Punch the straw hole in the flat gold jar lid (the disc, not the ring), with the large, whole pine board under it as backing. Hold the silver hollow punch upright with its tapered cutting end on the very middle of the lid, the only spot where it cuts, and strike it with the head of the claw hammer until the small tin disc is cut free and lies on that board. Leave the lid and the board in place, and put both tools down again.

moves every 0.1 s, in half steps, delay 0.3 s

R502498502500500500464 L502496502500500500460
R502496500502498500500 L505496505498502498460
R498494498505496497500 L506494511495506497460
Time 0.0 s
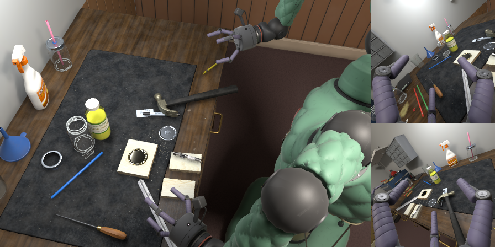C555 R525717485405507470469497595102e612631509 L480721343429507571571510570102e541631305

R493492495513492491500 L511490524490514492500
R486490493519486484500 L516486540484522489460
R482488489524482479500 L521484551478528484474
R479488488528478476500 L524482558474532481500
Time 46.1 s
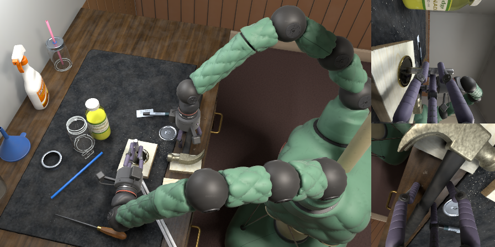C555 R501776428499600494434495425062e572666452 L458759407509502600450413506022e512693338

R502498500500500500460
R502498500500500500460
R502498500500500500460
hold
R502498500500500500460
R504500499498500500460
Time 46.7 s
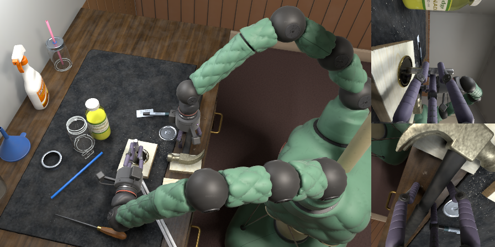C555 R501776428499600495434495425057e572666452 L458759407509502600451413506022e512693338

R502500500498500500490
R504500499498500500490
R504500499500500500490
hold
hold
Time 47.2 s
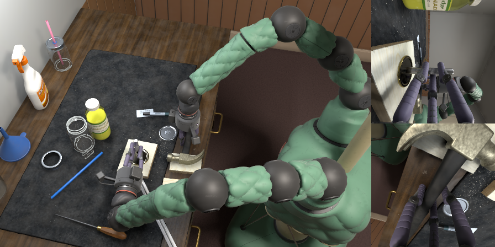C555 R501776428498600495434495425037e572666452 L458759407509502600451413506022e512693338

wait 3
R504494499
R504488499
R504468499
R502446500
R498420500
R500408500
R500416502
R502434502
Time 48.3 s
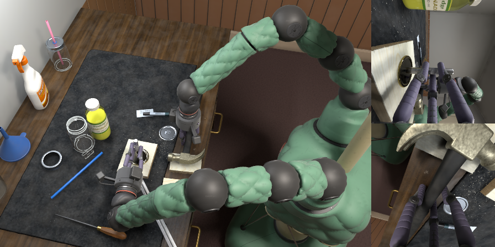C555 R502771428499600496434496425037e575663452 L458759407509502600450413506022e512693338

R502458502
R502476500
hold
hold
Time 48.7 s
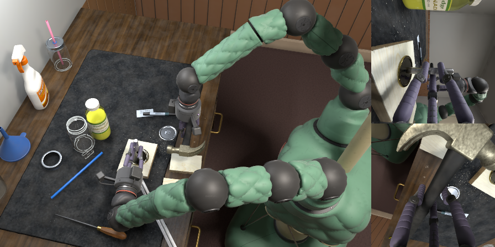C555 R501760428498600495434496425037e578659452 L458759407509502600451413506022e512693338

R502494500496500501500
hold
hold
hold
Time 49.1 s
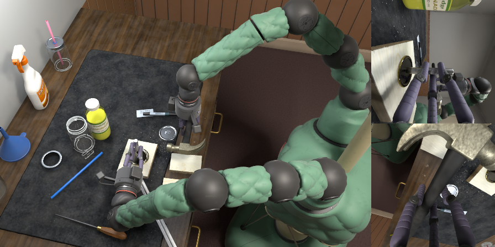C555 R501758428499600495434495425037e579659452 L458759407509502600450413506022e512693338

R502490498493504497500
R499484496489508496500 L502498500
R494476491480516492500 L502496500
R491470486473522487500 L502494500
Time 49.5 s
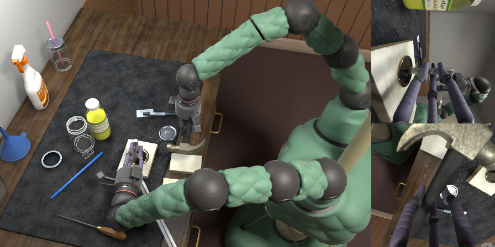C555 R501758428499600494434495425037e579659452 L458759407509502600450413506022e512693338

R489466484466526484500 L504492501
R488462482464530483500 L504490501
R488460480464530483500
R488460480464530483500 L504490501
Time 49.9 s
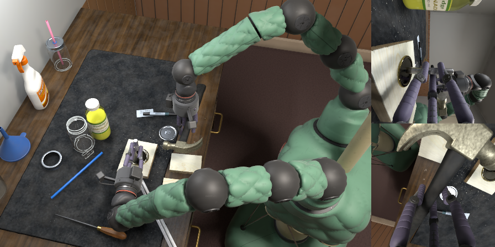C555 R500755426504598482426490434037e577661454 L458759407509502600450413507022e512693338

R486460480464530483500 L504494501
R486460480462530483500 L504498501
R486460480462532483500 L504500501
R486460480462532483500 L504502501
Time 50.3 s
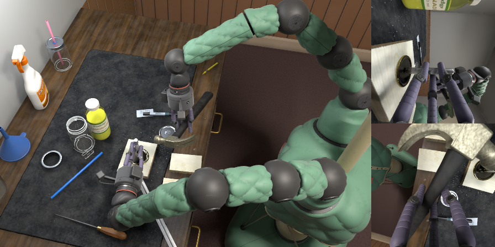C555 R498750422509592462414487450037e574664457 L458758407509503600451413507022e513692338

R486460480464530483500
R486458480464530483500 L504500501
R486458482464530483500
R486460482462530483500
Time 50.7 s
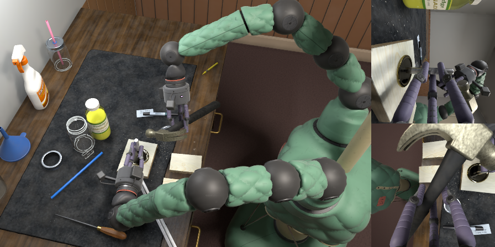C555 R495744419509581442406488469037e573666461 L458759407509503600451413507022e512693338

R486462480462530483500
R483466477464530483500
R484468473464530483500
R484472471464532485500
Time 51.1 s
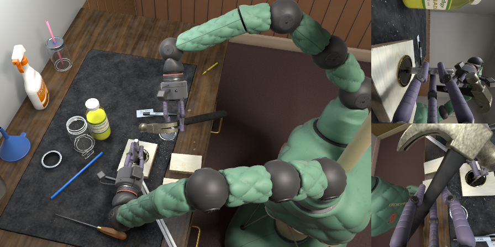C555 R492739415505567426401494488037e572668464 L458759407509502600451413507022e512693338

R485472468464532485500
R485472468464532485500
R485472468464530483500
R483472469464530485500
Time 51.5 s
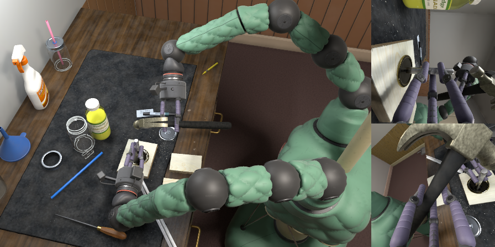C555 R489735410496551414400503506037e572669466 L458759407509502600451413507022e512693338

R483474469464530485500
R482474469464530485500
R483474469464530483500
R483472469464530483500
